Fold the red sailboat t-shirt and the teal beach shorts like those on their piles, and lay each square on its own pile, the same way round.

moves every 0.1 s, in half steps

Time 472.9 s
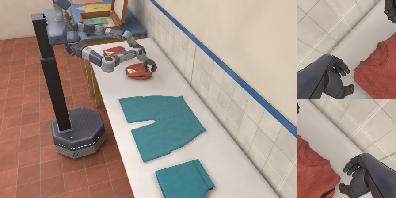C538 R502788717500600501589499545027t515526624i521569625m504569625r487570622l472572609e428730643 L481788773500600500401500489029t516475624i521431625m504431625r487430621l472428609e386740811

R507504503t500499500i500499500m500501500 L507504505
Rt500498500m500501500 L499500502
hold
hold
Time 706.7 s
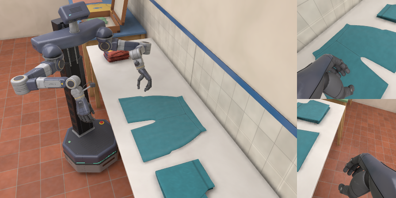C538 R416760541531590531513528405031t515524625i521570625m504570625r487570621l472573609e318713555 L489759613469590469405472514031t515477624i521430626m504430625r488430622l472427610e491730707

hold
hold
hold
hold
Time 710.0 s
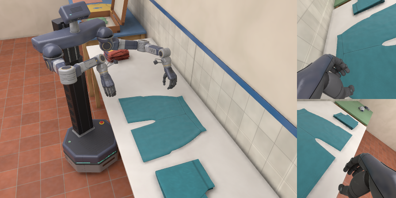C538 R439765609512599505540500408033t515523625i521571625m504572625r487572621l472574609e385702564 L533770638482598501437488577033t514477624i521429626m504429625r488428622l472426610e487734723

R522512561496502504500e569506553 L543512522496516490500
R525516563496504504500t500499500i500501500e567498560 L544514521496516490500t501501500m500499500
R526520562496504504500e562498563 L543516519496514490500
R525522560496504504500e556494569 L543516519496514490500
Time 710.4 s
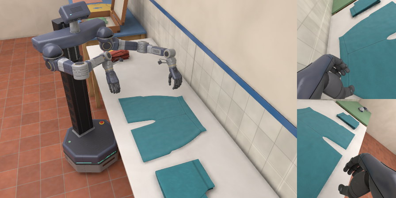C538 R445769622509600501538498407034t515522625i521572625m504572625r487572621l472574609e400702578 L544774643489599499446495584035t515478624i521428626m504428625r488428622l472426610e486737723

R523524559497504503500e548490569 L540516519494516489500
R523526556497502503500e543506567 L536518518496516490500r500499500l501499500
R522528552497502503500e538522559 L531520517496514490500
R520528545497504503500m500501500r500501500l500501500e532526553 L527518512496512490500
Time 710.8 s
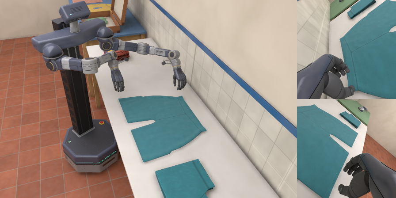C538 R450775635506600499536496407035t515522625i521572625m504572625r487572621l472574609e410703593 L553779647496600496456502590035t515478624i521428626m504428625r488427622l473425610e486739721

R515528537497504503500e525524546 L521520510496512490500
R512530531497502503500 L516520507497514492500
R509530523497502503500 L509520506496512493500
R504528515497502503500 L500520503497510494500
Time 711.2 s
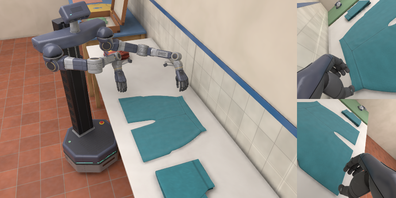C538 R454781642503600496534495406035t515522625i521572625m504572625r487573622l472575609e415709602 L558783648501600493465507593035t515478624i521428626m504428625r488427622l473425610e486742719

R500528508 L499524501
R499530504497502500500 L497524500
R497534500 L496526499
R497534500500500500500e503514508 L497526500
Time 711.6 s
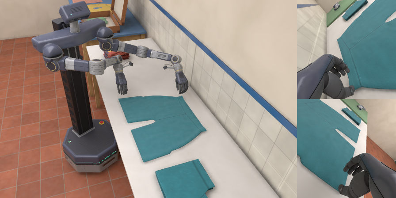C538 R454788643502600494532494406035t515522625i521572625m504572625r487573622l472575609e416714605 L558789648502600493467507594035t515478624i521428626m504428625r488427622l473425610e485745718

R497534500 L497526500
R497530500 L497524500499500499500
R497518500 L497512500
hold
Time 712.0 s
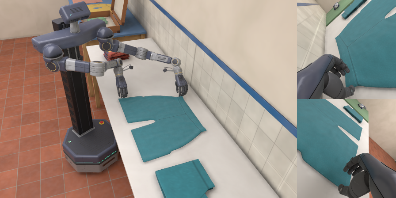C538 R454795643502600494532494406035t515522625i521572625m504572625r487573622l472575609e416717606 L558795648502600492467508594035t515478624i521428626m504428625r488427622l473425610e484748717

hold
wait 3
R497498497 L496496499
hold
R497498500 L494496500
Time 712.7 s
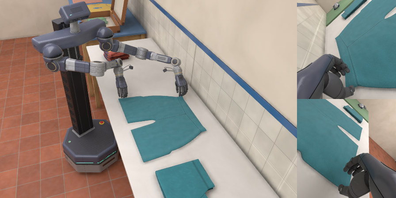C538 R454795643502600494532494406035t515522625i521572625m504572625r487573622l472575609e416717606 L558794648503600492468508594035t515478624i521428626m504428625r488427622l473425610e484748717

hold
hold
R497502500 L497502500
R497506500 L499506499
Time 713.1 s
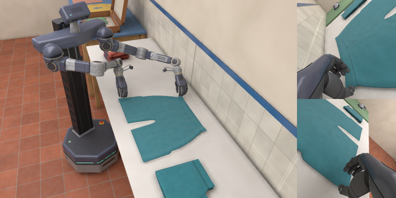C538 R454795643502600494532494406035t515522625i521572625m504572625r487573622l472575609e416717606 L558795648503600492467508594035t515478624i521428626m504428625r488427622l473425610e484748717

R497510500 L497510497
R497512500 L497510497e501496493
R497512500 L497512500
R496514501 L497512500503500500500
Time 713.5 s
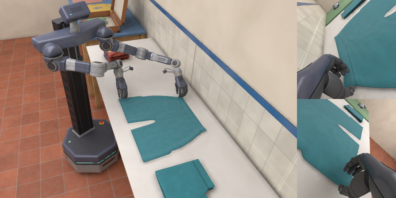C538 R454797643502600494532494406035t515522625i521572625m504572625r487573622l472575609e416718606 L558797648503600492467508594035t515478624i521428626m504428625r488427622l473425610e484748717

R496516501 L496514499
R497514500 L499512499
R497514500 L497514500
R497514500 L497514500
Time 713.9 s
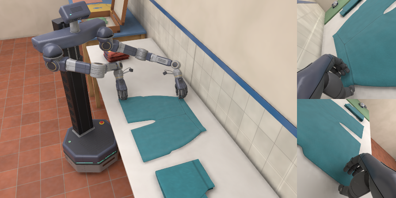C538 R454801643502600494533494406035t515522625i521572625m504572625r487573622l472575609e417720607 L558801648502600493468507594035t515478624i521428626m504428625r488427622l473425610e484749715

R497512500 L497512500
R497512500 L497510500
R497510500 L497510500
R497508500 L497508500
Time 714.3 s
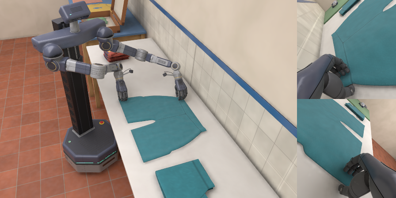C538 R454803643502600494533494406035t515522624i521572625m504572625r487573622l472575609e417722607 L558804648502600493467507594035t515478624i521428626m504428625r488427622l473425610e484750714

Rt500499500
R499508499
Lt500501501
Rt501498500
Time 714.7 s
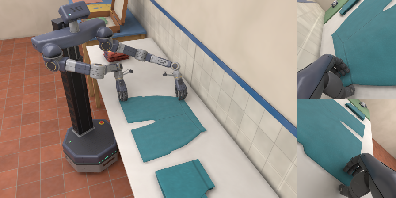C538 R454804643502600495532494406035t514522624i521572625m504573625r487573622l472575609e416722607 L558804648502600493467507594035t515478624i521428626m504428625r488427622l473425610e484750714

hold
R497508500497500500500 L497506500497500500500
R497506500490500499500t501498501 L496506501493500499500t499501500
R497506500487500496500t501499501r500495500l500495500 L496506501491500497500t500499500i500501500m500501500r500502500l500501500
R497508497490500496500t501507500i500497500m500498500r500494500l500494500 L497508500494500497500t500499500
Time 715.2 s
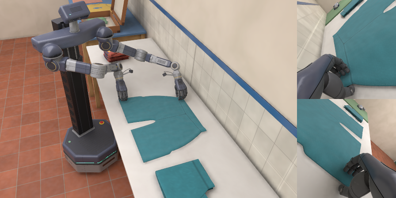C538 R454803643504599490532490406036t514521624i521572625m504572625r487572622l472574609e417722610 L558803648503599490468511594035t515478624i521428625m504428625r488427622l473425610e483751715

Rt502513498i500493499m500496499 L497508497496500499500t500498500i500501500r500506500l500506500
R498510493494500500500t503520495i500490498m500494498r500497500 L499508496496500499500t500491498i500504499m500502499l500506500
R501508490t502515496m500495499r500497500l500497500 L500510494496500499500t501485497i500507498m500503499r500504500
R501504493494500500500t501513496i500493498m500494499r500496500l500496500 L498508493496500499500t502479495i500510498m500505499
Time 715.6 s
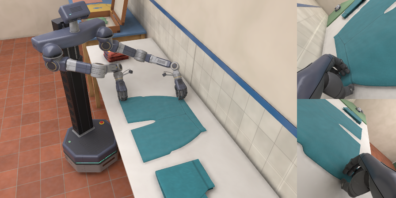C538 R454804642504599487533487406011t517538620i521563623m504567624r487566622l472569609e417723611 L558804647504599488468513594025t515472623i521433624m504430624r488433622l473431610e482752715

R499500496494500497500t500507498i500494499e503494511 L497506494496500499500t501483495i500508498m500505499r500502500l500502500
R497500497494500497500t500506499m500496500r500497500l500497500 L497502497494500497500t501489497i500507499m500505499r500503500l500503500
R496500499496500499500t500505499i500495499m500497500r500497500l500497500 L496498499t500493498i500506499m500504500r500504500l500504500
R497500497496500499500t500506499i500494499m500496500r500496500l501496500 L497500497496500499500m500504500
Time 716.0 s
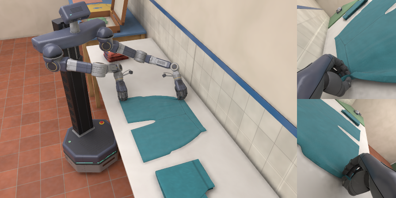C538 R455804641506598483532483407003t517543620i521559623m504562624r487562622l472564609e418722612 L558804646505599485468516593003t517457619i521441623m504436624r488436622l473435610e482754715

R499502496496500499500t500506498 L499500496494500497500t500494499i499505499m500504500r500504500l500503500
R497502497494500497500t501507498i499494499m500496500r500497500l500497500 L499500496494500497500t500494498i499506498l500503500
R497502497494500497500t501508497i499493498m500496499r500497500l500497500 L500500497493500499500t500493498i500507498m500503499r500503500l500503500
R497502497491500497500 L500500497491500497500t500493497m500504499r500503500l500503500
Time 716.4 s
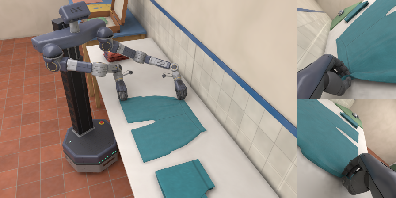C538 R455804641507598480532479408001t516543620i521558624m504560624r487558622l472560609e418723614 L558804645507598481468520593001t517456620i520441624m504439624r488440622l473438610e481755715

R497504497491500497500t501509497i500493498m501496499r500498500l500498500 L499500499491500497500
R497504497490500496500 L499500499491500497500t500492497i499508498
R497504497489500497500t501509497i500492498m500496499r500499500l500499500 L499500499490500496500
R497504497491500497500t501510497r500498500l500498500 L499500499491500497500t500491497m500503499r500501500l500501500
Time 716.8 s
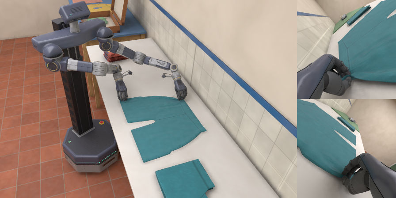C538 R455804640510595472532470410000t516544621i521558624m504558624r487556622l472558609e418724617 L559804645509596473469528591001t517457620i521441624m504441624r488442622l473440610e479758715

R499504499494500497500t501510496i499491497 L499498499494500497500i500509497r500502500l500502500
Rt502511496m500496499r500498500l500498500 Lm500503499
Ri499490497 L497500500t500490496
Lm500503499
Rm501495499r500499500l500499500
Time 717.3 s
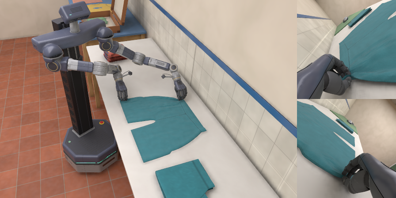C538 R455804640511594469531467411000t515544621i521557625m504556625r487553622l472555609e418724619 L559804645510595471469531590000t517456621i521441625m504441624r488444622l472442610e479759715

R496504499t502512495i499489496m501495498
Rr500499500 Li499510497r500501500
Rl500499500 Lm500504499l500501500
R496502499 L499498499
R497498497503502503500 L499494499503498500500t500489496
R499492496506502503500 L497490497506498500500i500510497r500501499
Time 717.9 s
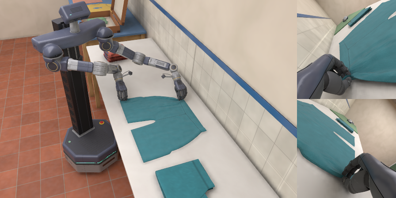C538 R455803639510595470531469410000t515544622i520557625m504556625r487552622l472554609e418724618 L559804644510596472469529590000t517456621i520442625m504442624r488445622l472443610e479758715

R499486496507500501500 L499484496506500500500m501504499l500501500e507484501
R499482496507500501500 L499482496506500500500t500488495i500511496r500502500e509480503
R499480496507500504500 L497480497507500498500
R499480496507500504500 L499480499507498498500i499512496m500504499l500501500
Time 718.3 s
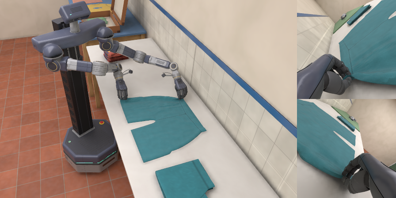C538 R455800639508597475532474409000t515544622i520557625m504556624r487552622l472554609e418721614 L559801644510597477469525592000t517457622i521442625m504443624r488447622l472444610e480755717

R499480496507500501500 L497480497508498500500
R499480496507500501500 L497480497508500500500t500487495
R499482496509500503500e498482484 L499482496506500500500m500504498r500501500l500501500
R499484496507500501500 L499484496506500500500
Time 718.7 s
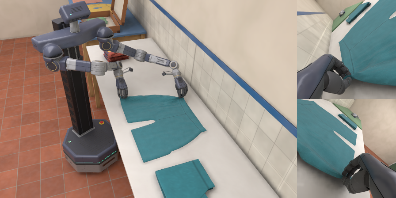C538 R456796638507598481532480407000t515544622i520557625m504556624r487552622l472554609e417718610 L559797643510598482468520593000t517457622i521442626m504443625r488447622l472445610e482752717

R499486496504500501500 L497486497506500500500t501486494m500505498
R499490499504500501500 L497490500i500513495
L497494500503500500500
R497498500 Ll500501500
